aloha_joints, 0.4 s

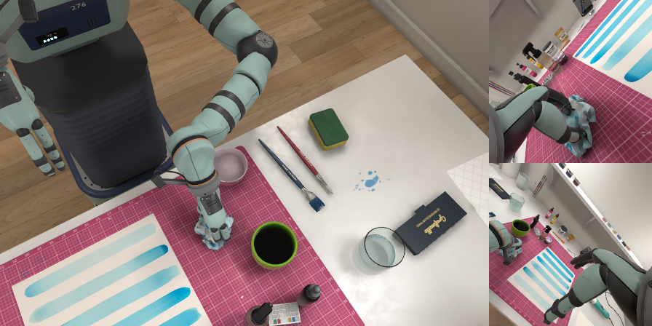R joints 135 66 -69 106 130 -117 109, 528 -114 1090, 0 0 -100, 100 0 0, 81, tips 13 -10 103, 18 89 104, 3 90 105. L joints 85 40 -59 89 69 -94 93, 665 73 766, 0 0 -100, -100 0 0, 34, tips 12 -16 104, 18 -63 105, 4 -62 105. Torso joints 102. Camera 899 -41 1579, -36 28 -89, 52 85 5
[1.491, 0.702, -1.032, 1.551, 1.210, -1.639, 1.631, 0.42, 0.012, -0.016, 0.104, 0.018, -0.063, 0.105, 0.004, -0.062, 0.105, 2.348, 1.158, -1.200, 1.850, 2.262, -2.048, 1.907, 1.00, 0.013, -0.010, 0.103, 0.018, 0.089, 0.104, 0.003, 0.090, 0.105, 0.102]

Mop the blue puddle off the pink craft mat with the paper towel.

[1.452, 0.771, -1.025, 1.681, 1.226, -1.681, 1.693, 0.43, 0.013, -0.016, 0.105, 0.018, -0.062, 0.105, 0.004, -0.062, 0.105, 2.347, 1.157, -1.200, 1.849, 2.261, -2.048, 1.907, 1.00, 0.013, -0.010, 0.103, 0.018, 0.089, 0.104, 0.003, 0.090, 0.105, 0.102]
